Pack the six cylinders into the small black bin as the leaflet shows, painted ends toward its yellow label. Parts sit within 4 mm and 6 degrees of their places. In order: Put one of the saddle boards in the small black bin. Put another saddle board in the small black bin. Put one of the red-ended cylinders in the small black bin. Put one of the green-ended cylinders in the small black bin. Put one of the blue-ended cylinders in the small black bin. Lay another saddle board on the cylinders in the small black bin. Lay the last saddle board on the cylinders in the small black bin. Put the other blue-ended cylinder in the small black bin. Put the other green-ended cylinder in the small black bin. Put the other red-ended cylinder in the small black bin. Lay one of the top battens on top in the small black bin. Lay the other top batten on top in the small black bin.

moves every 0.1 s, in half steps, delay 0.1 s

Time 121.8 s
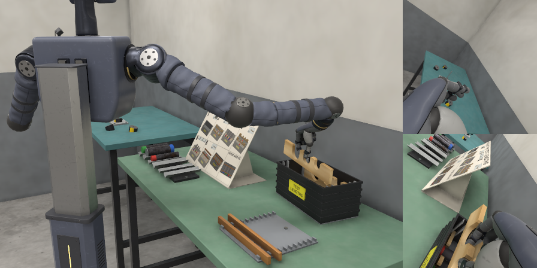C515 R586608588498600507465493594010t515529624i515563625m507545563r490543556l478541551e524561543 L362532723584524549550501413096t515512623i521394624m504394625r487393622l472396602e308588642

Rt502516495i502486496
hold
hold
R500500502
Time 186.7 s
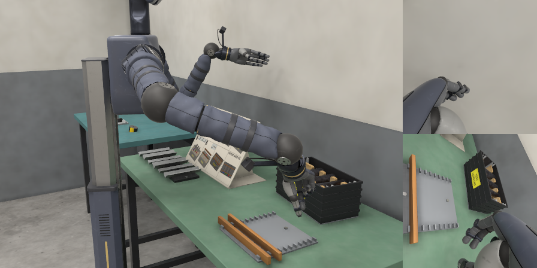C515 R559615489524597493526501596022t515528624i524566625m506566625r490540566l479539559e471541479 L560532694573524436434501425096t515512623i521394624m504394625r487393622l472396602e466588719

R502500508500504500500
R507500523500508498500
R515510550500518498500
R520522573500528498500
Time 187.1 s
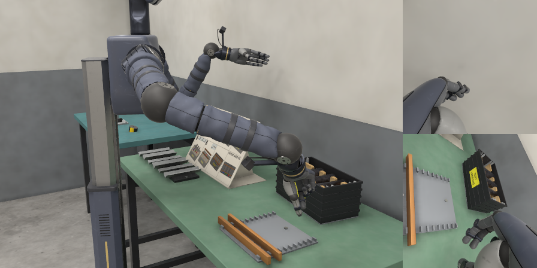C515 R559615491524597492529501596022t515528624i524566625m506566625r490540566l479539559e471541479 L560532693573524436434501425096t515512623i521394624m504394625r487393622l472396602e466588719

R516534593502536500500
R505538595505542503500
R484538584509542504500
R468536567511540504500
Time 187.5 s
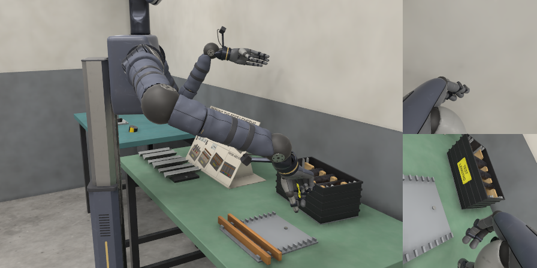C515 R562622508520597487552501585022t515528624i524566625m506566625r490540566l479539559e471543479 L560532694573524436434501425096t515512623i521394624m504394625r487393622l472396602e466588719

R448536551511538506500
R433534538514538509500
R422532528515536511500
R416536521515534513500
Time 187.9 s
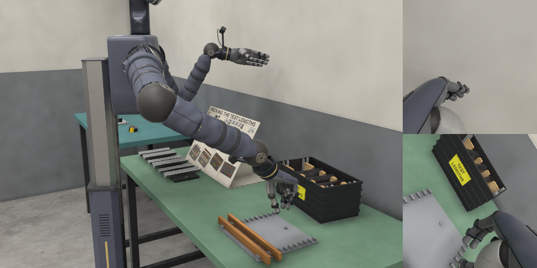C515 R550630521511599491577497564023t515528624i524566625m506566625r490540566l479539559e466540478 L560532694573524436434501425096t515512623i521394624m504394625r487393622l472396602e466588719

R420540516516530515500
R441538509511522514500
R466532503506514509500
R486522501
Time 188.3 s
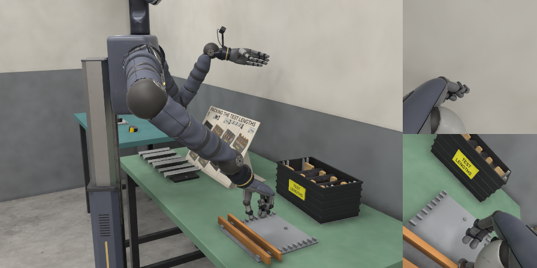C515 R535638524502600499587499549023t515528624i524566625m506566625r490540566l479539559e463539477 L560532694573524436434501425096t515512623i521394624m504394625r487393622l472396602e466588719

R496514501502502502500
R500506500
hold
hold
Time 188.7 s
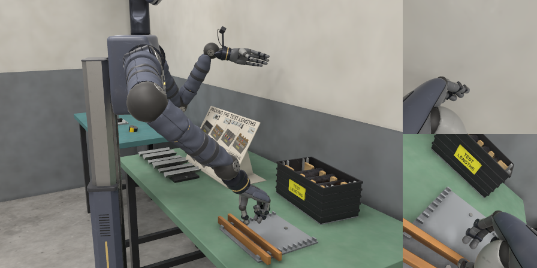C515 R533641524500600501588500547023t515528624i524566625m506566625r490540566l479539559e463541477 L560532694573524436434501425096t515512623i521394624m504394625r487393622l472396602e466588719

R500502498
R498510498498502500500
R498520498
R498534498
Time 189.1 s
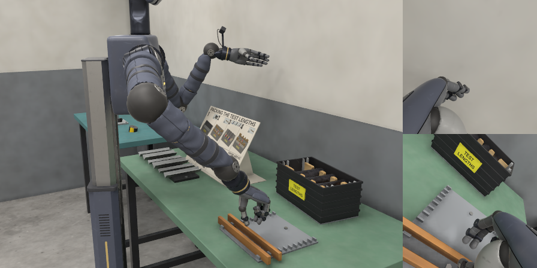C515 R533643524499600500589501546023t515528624i524566625m506566625r490540566l479539559e463541477 L560532694573524436434501425096t515512623i521394624m504394625r487393622l472396602e466588719

R498544500
R500540500500500498500
R500526500
R500512500
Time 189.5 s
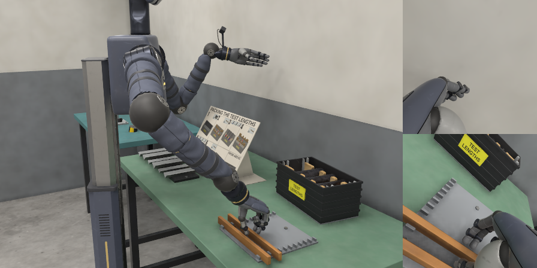C515 R533651523500600500589500546023t515528624i524566625m506566625r490540566l479539559e464547479 L560532694573524436434501425096t515512623i521394624m504394625r487393622l472396602e466588719

R500504500
hold
Rt500504500i500497500m500497500
Ri500496500m500496500
